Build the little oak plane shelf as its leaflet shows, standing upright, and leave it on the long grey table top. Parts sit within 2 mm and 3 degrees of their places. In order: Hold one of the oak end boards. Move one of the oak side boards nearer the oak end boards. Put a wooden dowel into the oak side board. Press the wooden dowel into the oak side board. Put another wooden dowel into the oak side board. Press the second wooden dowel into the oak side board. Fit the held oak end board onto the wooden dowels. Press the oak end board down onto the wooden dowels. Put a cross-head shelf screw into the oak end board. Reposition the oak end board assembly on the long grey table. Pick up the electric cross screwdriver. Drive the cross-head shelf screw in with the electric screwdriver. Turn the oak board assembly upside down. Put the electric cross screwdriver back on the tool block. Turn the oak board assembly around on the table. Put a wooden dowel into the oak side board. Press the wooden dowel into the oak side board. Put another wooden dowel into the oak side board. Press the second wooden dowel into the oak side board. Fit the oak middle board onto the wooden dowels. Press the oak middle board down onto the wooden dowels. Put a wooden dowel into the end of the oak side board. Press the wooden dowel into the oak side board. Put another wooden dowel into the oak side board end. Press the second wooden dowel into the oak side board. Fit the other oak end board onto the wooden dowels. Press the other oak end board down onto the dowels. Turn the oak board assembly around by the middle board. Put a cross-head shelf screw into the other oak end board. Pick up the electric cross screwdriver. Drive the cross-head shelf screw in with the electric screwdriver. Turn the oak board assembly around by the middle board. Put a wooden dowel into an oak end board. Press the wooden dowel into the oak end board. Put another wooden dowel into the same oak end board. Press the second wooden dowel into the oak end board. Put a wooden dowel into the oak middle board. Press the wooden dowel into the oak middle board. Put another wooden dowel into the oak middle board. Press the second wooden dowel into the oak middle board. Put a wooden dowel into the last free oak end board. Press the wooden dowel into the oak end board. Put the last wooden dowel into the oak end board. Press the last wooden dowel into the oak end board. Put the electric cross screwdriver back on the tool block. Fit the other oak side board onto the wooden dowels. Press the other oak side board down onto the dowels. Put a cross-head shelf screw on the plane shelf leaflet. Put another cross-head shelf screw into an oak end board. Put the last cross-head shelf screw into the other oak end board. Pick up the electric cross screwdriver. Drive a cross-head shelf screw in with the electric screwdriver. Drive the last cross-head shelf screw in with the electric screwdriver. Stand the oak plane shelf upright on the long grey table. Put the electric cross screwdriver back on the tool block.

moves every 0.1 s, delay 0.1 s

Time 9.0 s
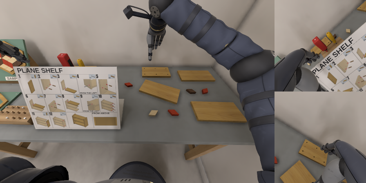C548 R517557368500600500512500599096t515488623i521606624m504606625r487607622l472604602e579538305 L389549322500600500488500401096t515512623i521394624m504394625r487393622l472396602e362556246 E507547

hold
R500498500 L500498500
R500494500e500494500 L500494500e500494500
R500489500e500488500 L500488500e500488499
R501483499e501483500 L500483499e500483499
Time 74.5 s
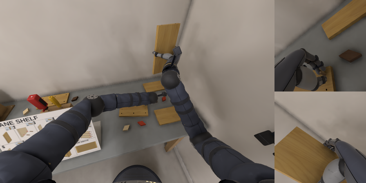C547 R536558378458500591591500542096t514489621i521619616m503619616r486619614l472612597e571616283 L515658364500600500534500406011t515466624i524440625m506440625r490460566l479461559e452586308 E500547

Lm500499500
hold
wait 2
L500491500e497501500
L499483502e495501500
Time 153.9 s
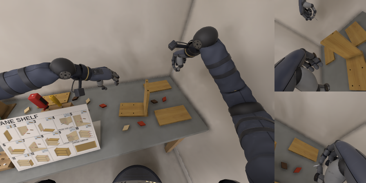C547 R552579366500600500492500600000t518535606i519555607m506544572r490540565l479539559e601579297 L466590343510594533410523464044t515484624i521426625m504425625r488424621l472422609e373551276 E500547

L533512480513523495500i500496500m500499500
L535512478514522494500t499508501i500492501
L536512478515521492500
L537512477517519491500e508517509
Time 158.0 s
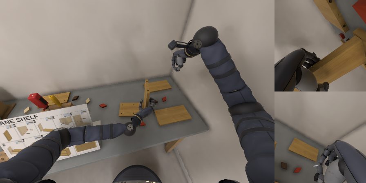C547 R552579366500600500492500600000t518535606i519555607m506544572r490540565l479539559e601579297 L515633352499500600400500499041t515481624i521425625m504425625r488424621l472422609e416612284 E500547

hold
hold
Lt500495500i500504500m500505500r500505500l500505500
hold
Lt500495500i500504500m500505500r500505500l500505500
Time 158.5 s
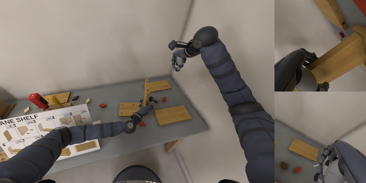C547 R552579366500600500492500600000t518535606i519555607m506544572r490540565l479539559e601579297 L515633353499500600400500499039t515480624i521425625m504426625r488425621l472424609e416612285 E500547

Lt500496500i500504500m500505500r500505500l500505500
Lt500497500i500504500m500505500r500505500l500505500
Lt500497500i500504500m500505500r500505500l500505500
Lt500497500i500504500m500505500r500505500l500505500
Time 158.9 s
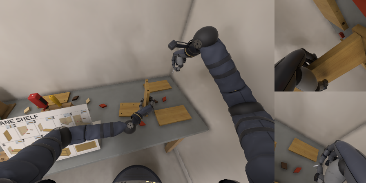C547 R552579366500600500492500600000t518535606i519555607m506544572r490540565l479539559e601579297 L515633353499500600400500499027t515475624i521431625m504433625r488433622l472431609e416612284 E500547

Lt500496500i500504500m500505500r500505500l500505500
Lt500496500i500504500m500505500r500505500l500505500
Lt500496500i500504500m500505500r500505500l500505500
Lt500496500i500505500m500499500r499500500l500505500
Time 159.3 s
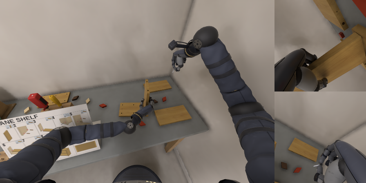C547 R552579366500600500492500600000t518535606i519555607m506544572r490540565l479539559e601579297 L515633353499500600400500499018t515471624i521436625m504439626r488438622l472437609e416612284 E500547

Lt500496500i500505500r500499500l500506500
Lt500501500i500505500
Lt501489497i500505498m500505499r500502499l501502499
Lt504466485i499517493m500512496r500505498l501502499
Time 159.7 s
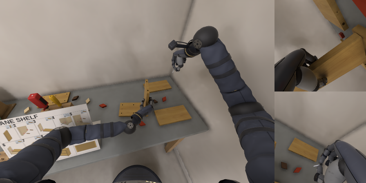C547 R552579366500600500492500600000t518535606i519555607m506544572r490540565l479539559e601579297 L515633353499500600400499499015t515469625i521440626m504438626r488439622l472442610e416612284 E500547

Lt508449468i499526486m501516493r501507497l501503499
Lt509447462i499530484m501516492r501507498l501504499
Lt509447462i499531483m501518491l501505499
L500500500500500499500t509448462
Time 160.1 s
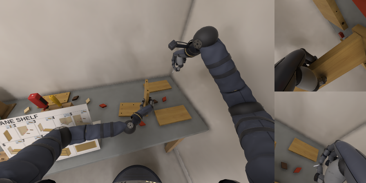C547 R552579366500600500492500600000t518535606i519555607m506544572r490540565l479539559e601579297 L515633353499500600400499499009t516465624i521441625m505441625r488441621l472441609e416611285 E500547

Lr501507497
L500500500l501505498
L500497500
L500491500e499495504
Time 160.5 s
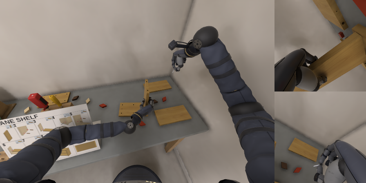C547 R552579366500600500492500600000t518535606i519555607m506544572r490540565l479539559e601579297 L515633353499500600400499499009t516466624i521442625m507441625r488441621l472442609e416611285 E500547

L500481500500500498500e496487512
L500469499501500496500e494479519
L498461499501500493500e492478517
L496456499500500490500t505448462i498532482r500504499l501501500e490484509
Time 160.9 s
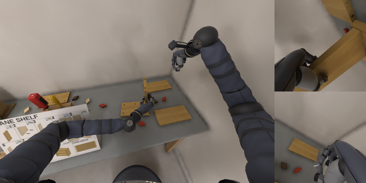C547 R552579366500600500492500600000t518535606i519555607m506544572r490540565l479539559e601579297 L514624352499500600400502499008t520465624i521441625m507442625r488443620l473445608e414606289 E500547

L494456498500501486500e489491502
L492457498501501482500t501450463i498534480
L490462498501501480500
L490469497501501478500t498453465i498537480r500503499l499500500
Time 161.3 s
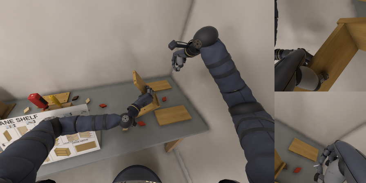C547 R552579366500600500492500600000t518535606i519555607m506544572r490540565l479539559e601579297 L511605352500500600403525500006t524462622i521438626m507442625r488447619l474445608e410601291 E500547

L489478497500500476500
L489487497500500475500e500519480
L489495498501501476500
L489498498501501476500
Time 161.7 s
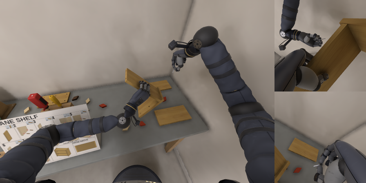C547 R552579366500600500492500600000t518535606i519555607m506544572r490540565l479539559e601579297 L507598351501501600418558501007t523462623i521438626m507442625r488446620l473445608e407607284 E500547

L489498497500501475500t497452466r501504498l500501500
L490499497500501475500
L490499497500500475500t499451465i498534481r501506498
L489498497499500475500
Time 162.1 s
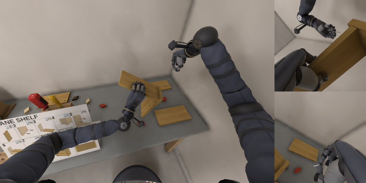C547 R552579366500600500492500600000t518535606i519555607m506544572r490540565l479539559e601579297 L502598350503500600445583502008t519466624i521442625m507442625r488444620l472445609e409613278 E500547

L489498497499501475500t502448463i498530483r500507497l502503499e508508495
L489498497500501475500e509507496
L489499498499501475500e510509495
L490499497499501475500i498528485m498515492r501509496l503503499e511510494
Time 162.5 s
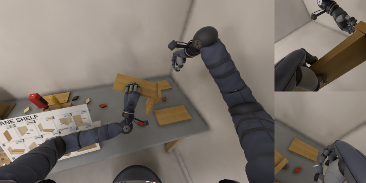C547 R552579366500600500492500600000t518535606i519555607m506544572r490540565l479539559e601579297 L497598349504500600478598501009t517467624i521443625m507443625r488443621l472444609e412616275 E500547

L490499497499500475500e512509493
L489498497499500475500
L489498497499501475500i498525486m501513493
L489499497499501475500
